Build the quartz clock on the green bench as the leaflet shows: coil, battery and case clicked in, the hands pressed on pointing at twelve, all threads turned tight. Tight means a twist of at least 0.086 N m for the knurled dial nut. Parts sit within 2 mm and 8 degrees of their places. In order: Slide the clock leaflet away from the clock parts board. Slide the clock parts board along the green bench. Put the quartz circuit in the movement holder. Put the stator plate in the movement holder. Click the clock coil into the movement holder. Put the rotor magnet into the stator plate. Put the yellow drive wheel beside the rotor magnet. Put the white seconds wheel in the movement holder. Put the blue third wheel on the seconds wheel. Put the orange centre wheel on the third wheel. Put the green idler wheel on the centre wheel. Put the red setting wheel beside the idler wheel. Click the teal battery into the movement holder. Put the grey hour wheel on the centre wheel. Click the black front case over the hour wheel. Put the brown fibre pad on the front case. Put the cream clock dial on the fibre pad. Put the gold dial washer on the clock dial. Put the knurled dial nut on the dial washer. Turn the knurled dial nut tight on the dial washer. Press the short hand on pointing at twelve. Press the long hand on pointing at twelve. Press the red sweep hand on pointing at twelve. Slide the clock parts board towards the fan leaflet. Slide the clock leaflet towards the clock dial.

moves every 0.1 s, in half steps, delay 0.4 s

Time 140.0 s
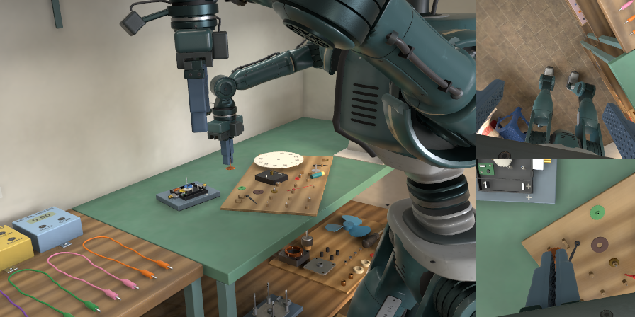C518 R484614578500600498559501581004e559541595 L485544423500600501497499600110e522500358

R441530517503514500500
R466534510501510501500
R486532506501506501500
R499520504
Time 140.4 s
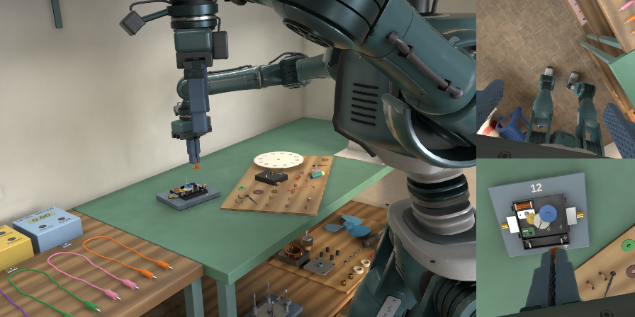C518 R461615584500600498573501569004e538553588 L485544423500600501497499600110e522500358

hold
hold
R500500500
hold
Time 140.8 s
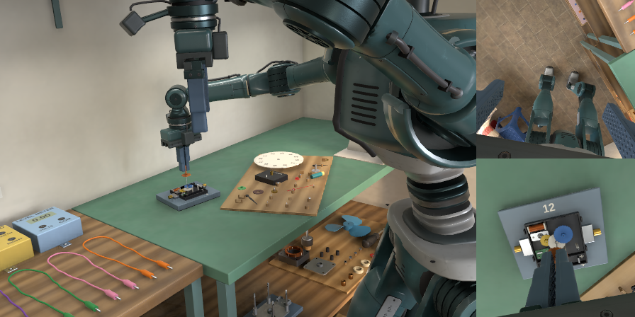C518 R455621586500600498577501564004e529557582 L485544423500600501497499600110e522500358

hold
R499500499
R499502499
hold
R500502500
R500502500
hold
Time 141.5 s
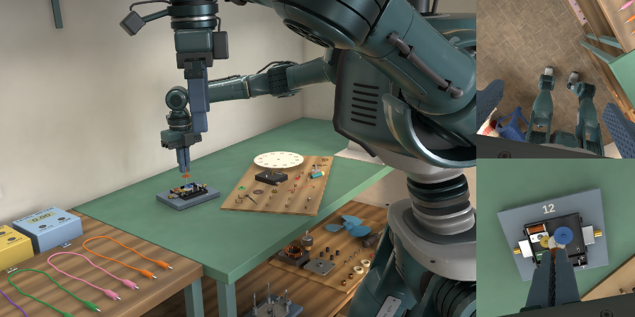C518 R455622586500600499577501564004e529558582 L485544423500600501497499600110e522500358

R501502499
R503502500
hold
R499502501
hold
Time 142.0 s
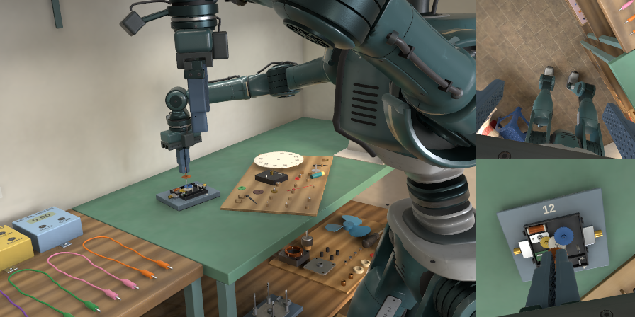C518 R455622586500600499577501564004e529558582 L485544423500600501497499600110e522500358

hold
hold
hold
R500504500
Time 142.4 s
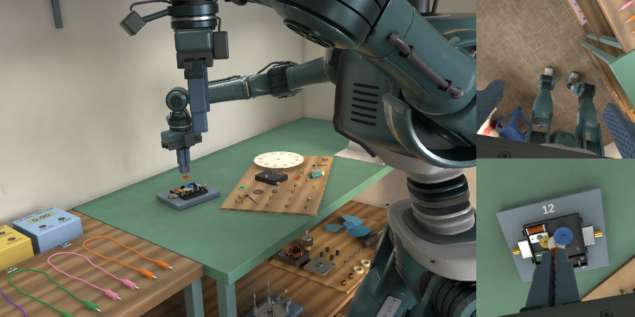C518 R455622586500600499577501564004e529558582 L485544423500600501497499600110e522500358

hold
R500506500
R500510500
R500500500
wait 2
R500500500
hold
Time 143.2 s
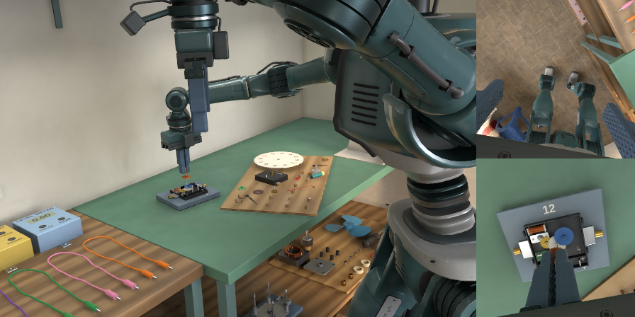C518 R455622586500600499577501564004e529558582 L486544423500600501497499600110e522500358

hold
R500498500501502501500
R501496501
R501496501
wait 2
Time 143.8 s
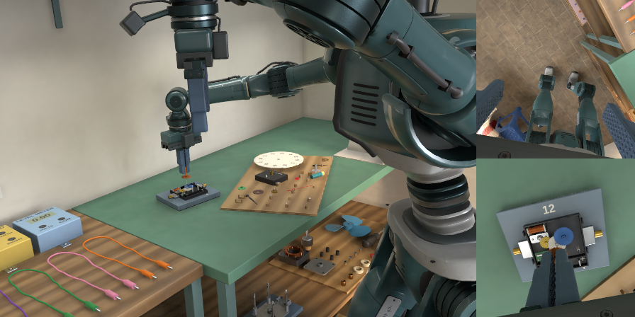C518 R455623586500600499577501564004e529558582 L485544423500600501497499600110e522500358

hold
R499502499
hold
R500504500499498499500
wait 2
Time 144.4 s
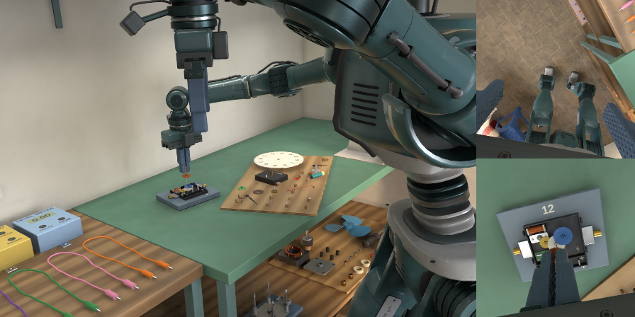C518 R455622586499600499578501563004e530558582 L485544423500600501497499600110e522500358

R499500499
hold
R501502499
hold
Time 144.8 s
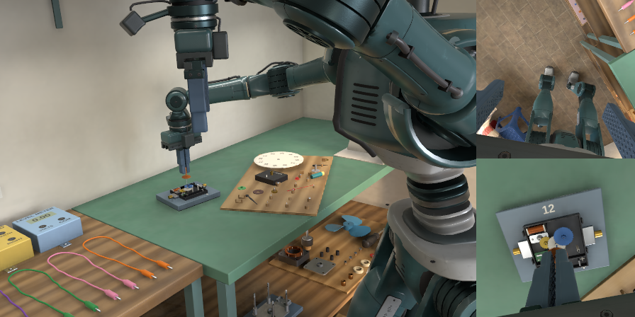C518 R455623586500600499577501564004e529558582 L485544423500600501497499600110e522500358

R501502501
R500502503
R499502501
hold
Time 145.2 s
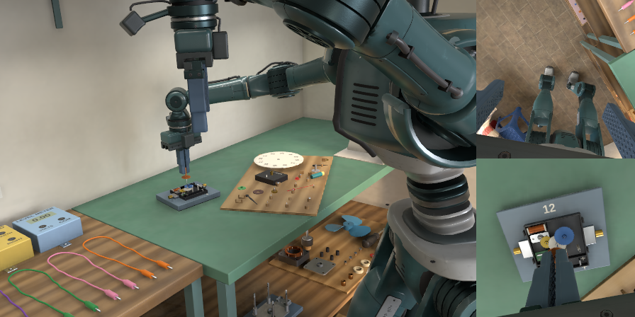C518 R455623586500600499577501564004e529558582 L485544423500600501497499600110e522500358

hold
R500504500
hold
R500510500
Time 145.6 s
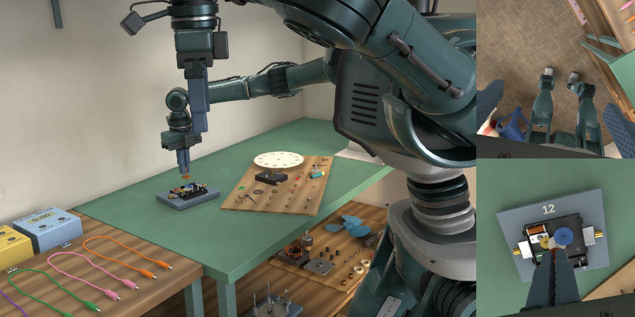C518 R455623586500600499577501564004e529558582 L485544423500600501497499600110e522500358

R500514500
R500500500
hold
hold
hold
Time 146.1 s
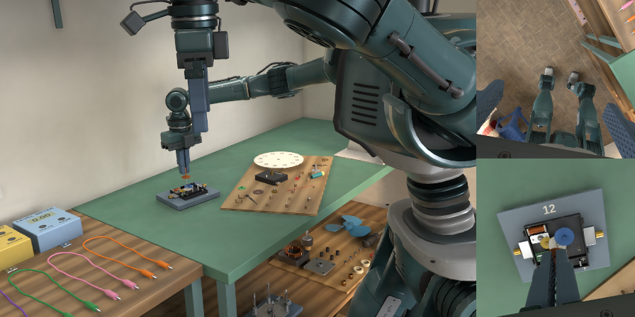C518 R454623586500600499577501564004e529558582 L486544423500600501497499600110e522500358

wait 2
R501498501
R501494501500502503500
hold
R500500500500500500500
R500502500
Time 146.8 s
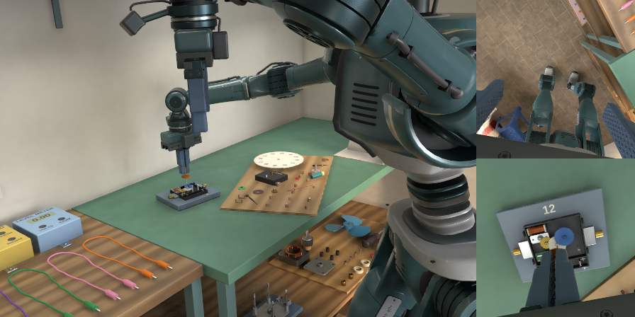C518 R454623586500600499577501564004e529558582 L485544423500600501497499600110e522500358

R500500500
hold
hold
hold
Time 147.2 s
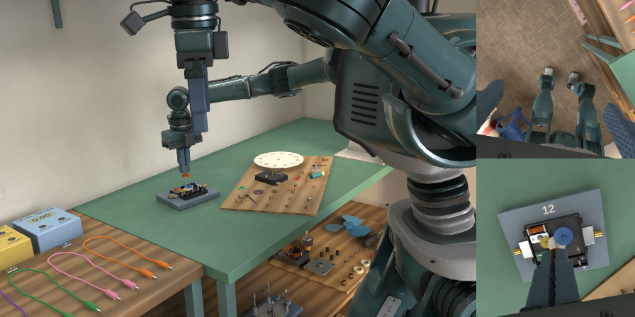C518 R455622586499600499578502563004e530558582 L485544423500600501497499600110e522500358

R500500500496500496500
R501502499491500492500
R500502497493500493500
R499502499
R500502500
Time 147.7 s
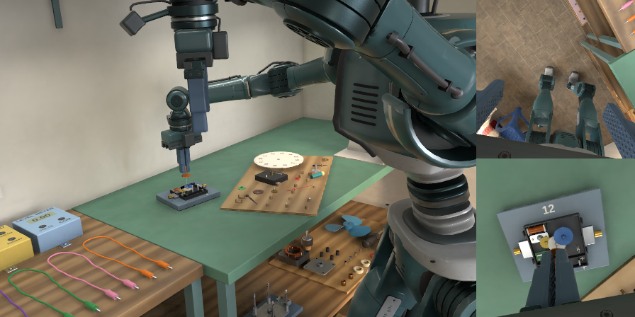C518 R455622586499600499577501563004e530558582 L485544423500600501497499600110e522500358

R501504501
hold
hold
hold
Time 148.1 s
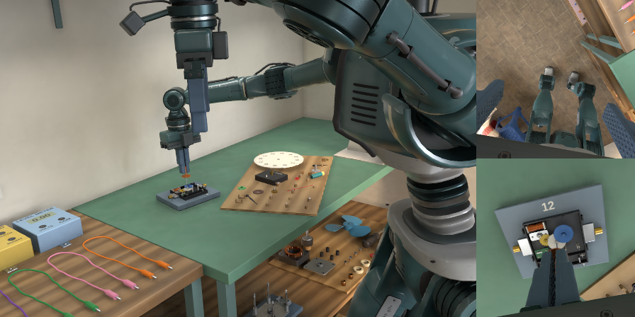C518 R455622586503600494577501563004e527558580 L485544423500600501497499600110e522500358

hold
R500502500
hold
hold
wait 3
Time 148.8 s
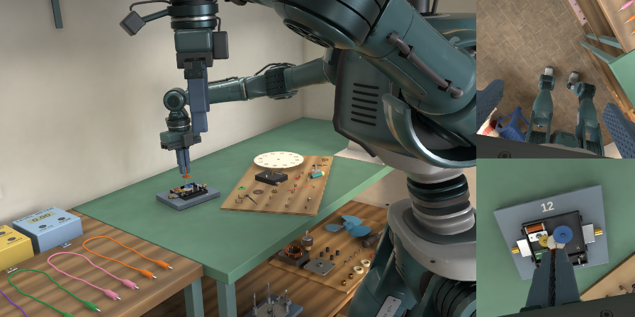C518 R455623586503600494577501563004e527559580 L485544423500600501497499600110e522500358

R500502500
hold
R500506500
R500510500
R500512500
R500512500
R500512500
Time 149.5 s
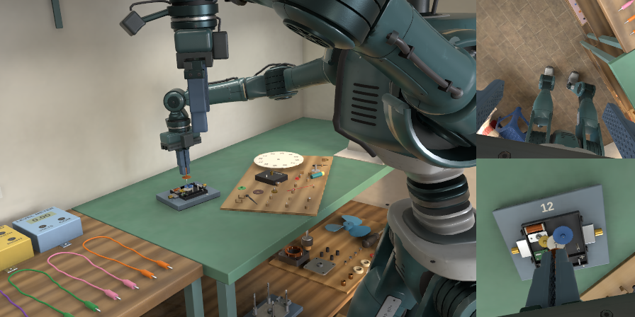C518 R455624586503600494577501563004e527559580 L485544423500600501497499600110e522500358

R500512500
R500512500
R500510500
R500510500
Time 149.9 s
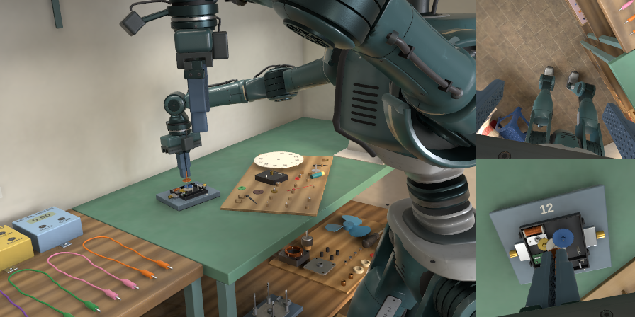C518 R455626586503600494577501563004e527560580 L485544423500600501497499600110e522500358

R500512500
R500510500
R500508500
R500506500
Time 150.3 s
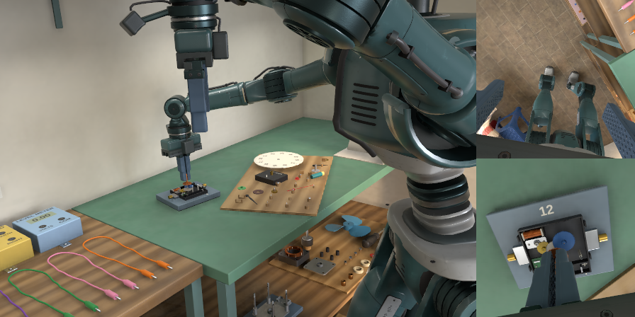C518 R455629586503600494577501563004e527561579 L485544423500600501497499600110e522500358

R500504500
R500502500
R500502500
R500502500
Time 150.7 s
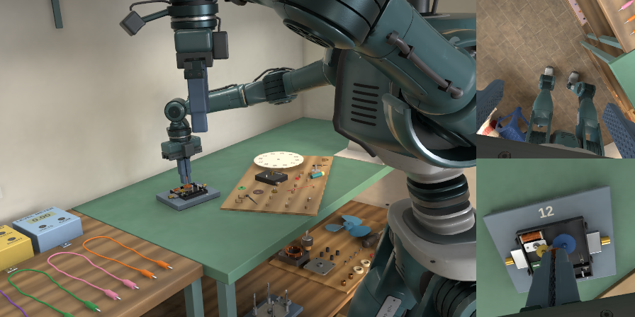C518 R455631586503600494577501563004e526562579 L485544423500600501497499600110e522500358

hold
hold
R500500500500500500510
R500500500500500500506
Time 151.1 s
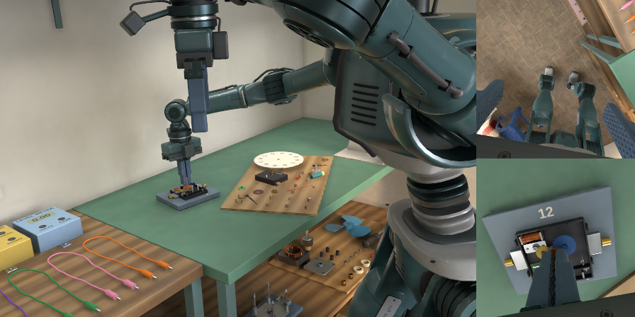C518 R455631586503600494578501563004e526562579 L485544423500600501497499600110e522500358

hold
hold
hold
hold
R500484500
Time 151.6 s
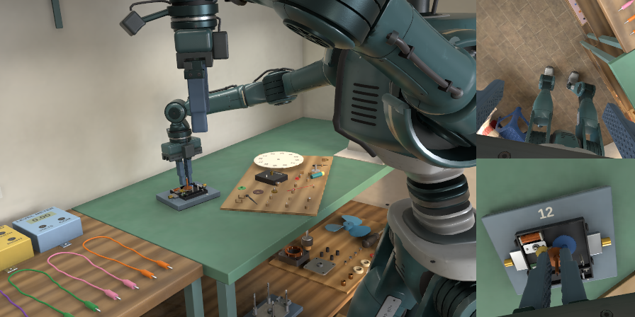C518 R455631586503600494578501563009e526562579 L485544423500600501497499600110e522500358

R501466501500498500508
R510448504501496501500
R527442506501494501500
R562458516500490503500
R594480521500486503500
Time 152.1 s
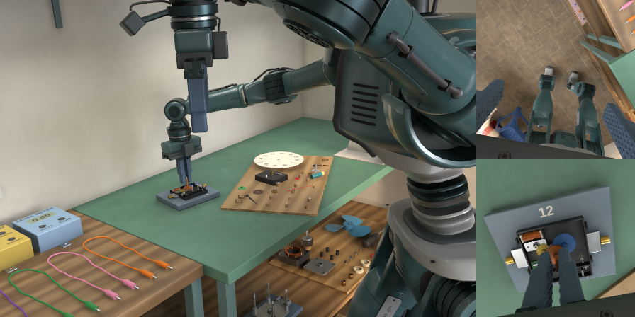C518 R455629586503600494577501563009e526562579 L485544423500600501497499600110e522500358

R614494526501482501500
R617500526501482501500
R609516523501484501500
R591536518501484501500
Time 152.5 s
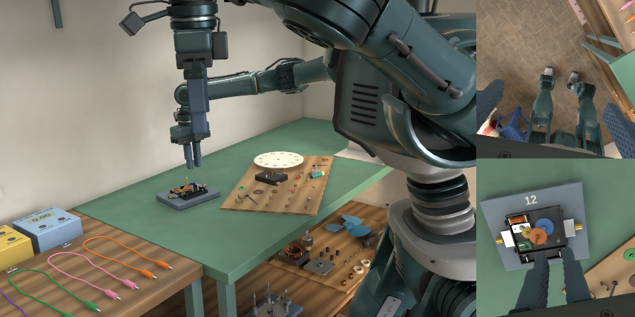C518 R462620588502600496574502567017e535556586 L485544423500600501497499600110e522500358

R561552513501486501500
R530558509500490500500
R511550502500494500500
R504536501
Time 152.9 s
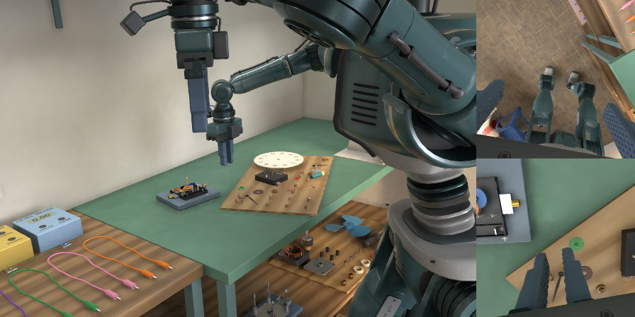C518 R488621594500600498564501577017e558543595 L486544423500600501497499600110e522500358

R501518501
hold
hold
R500516500
